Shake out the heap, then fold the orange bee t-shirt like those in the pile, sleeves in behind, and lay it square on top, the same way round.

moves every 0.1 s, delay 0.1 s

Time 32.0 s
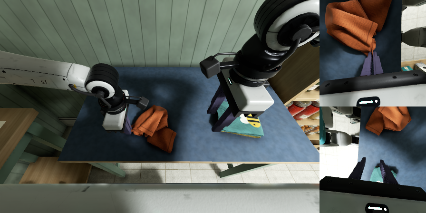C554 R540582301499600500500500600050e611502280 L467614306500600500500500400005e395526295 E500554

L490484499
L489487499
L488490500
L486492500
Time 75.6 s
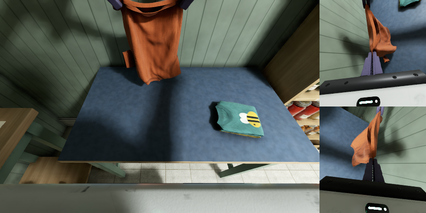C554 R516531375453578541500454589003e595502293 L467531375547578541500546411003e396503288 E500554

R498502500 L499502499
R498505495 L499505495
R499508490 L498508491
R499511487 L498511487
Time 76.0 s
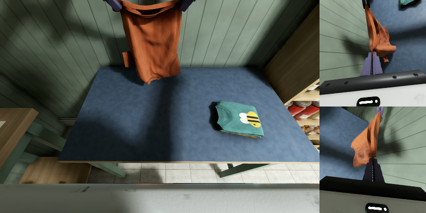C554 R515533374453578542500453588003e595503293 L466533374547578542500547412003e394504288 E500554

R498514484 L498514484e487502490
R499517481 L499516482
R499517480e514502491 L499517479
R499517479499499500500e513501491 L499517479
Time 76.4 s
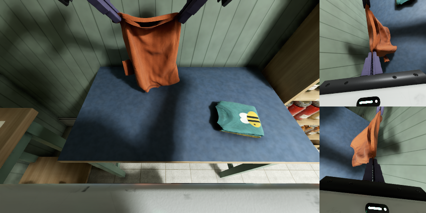C554 R515539366453578542500452588003e601504291 L466539367547577542500548412003e388505283 E500554

R499516480 L499517480
R499516481 L499516481
R500516481 L500515481
R500514481 L500515480
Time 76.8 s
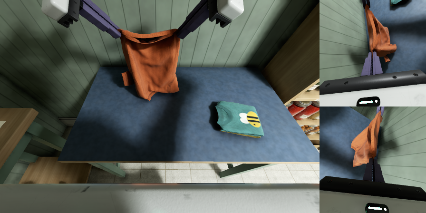C554 R514547358453578541500453588003e606506287 L465546358547577542500548412003e382508278 E500554

R500514479 L500515479
R500516478 L500516478
R500517477 L500516477499500500500
R500517476 L500516477
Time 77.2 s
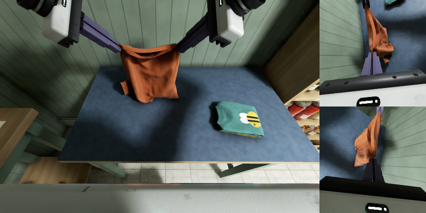C554 R514553348453578541500453588003e611508284 L465553348547578542500548412003e377511273 E500554

R500516476 L499517476
R500516476 L499517476
R499516476e507501492 L500515477e492503488
R500515478 L500514478
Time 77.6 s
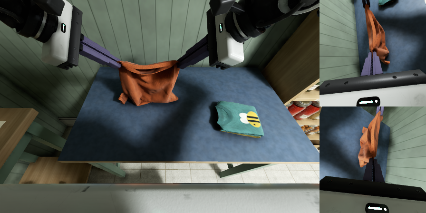C554 R514561338453578541500453588003e615510280 L465561338547578542500547412003e372515268 E500554

R500513480 L500513480
R500512482 L500512482
R500510485 L500510485
R500508488 L500509487
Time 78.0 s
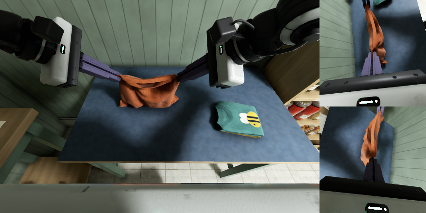C554 R514566329453578541500453588003e617511278 L465566329547578542500547412003e369517263 E500554

R500506491 L500506491
R500504494 L500504495
L500502498
hold
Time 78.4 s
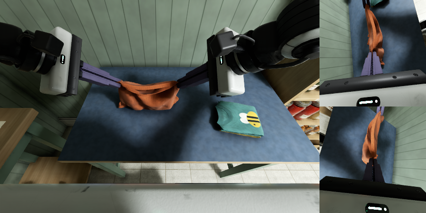C554 R514569326453578541500453588003e618512277 L465569326547578541500547412003e368519261 E500554

hold
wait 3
R499502499499501500500 L500501498499500500500
R499504497498501500500 L499503496497501501500
R500507494495501500500 L499506493495501501500
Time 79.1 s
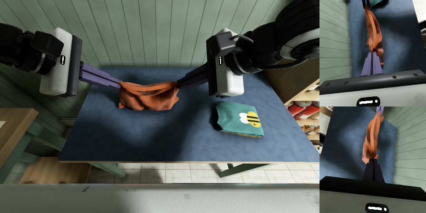C554 R514569325453579541500454589003e618512277 L465569325547579540500546411003e368519261 E500554

R500509490492500500500 L500509490493500500500
R500511487491500500500 L500512488491500500500
R500513486490500500500 L500514486489500500500
R500515484488500499500e498501504 L500515484487500501500
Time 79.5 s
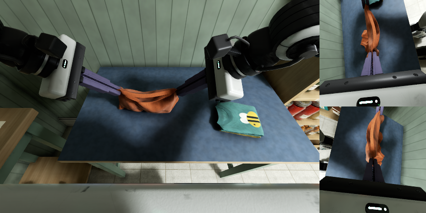C554 R514574320453583531501465594003e618513278 L465573321547583530499535406003e369519262 E500554

R500517483487500499500e497502505 L500516482487500501500
R500518482488500500500e497504504 L500518482488500501500
R500518482488500500500 L500518482489500500500
R500517482489500500500 L500518482490500500500
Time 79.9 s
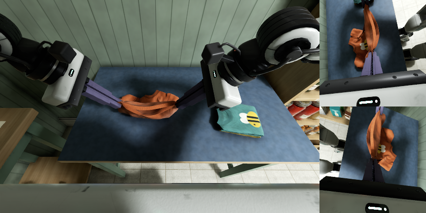C554 R514581313454587515501483599003e617514280 L465581313546588514499516401003e370519264 E500554

R500517483491500499500 L499518483491500501500
R500517484494500499500 L500517485493500501500e500501502
R500516486496500500500 L500515486495500500500e500501500
R500516488498500500500 L500515487
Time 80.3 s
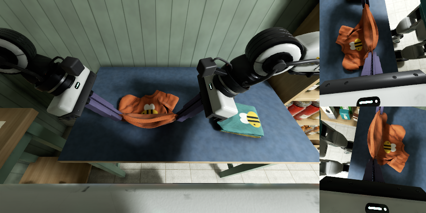C554 R514589306455589505501495600003e616517282 L465589306545589504499504400003e370521265 E500554

R500516488 L500516489500500501500
R500516488 L500517489
R500518488500500499500 L500518488
R500519489 L500519488499500501500
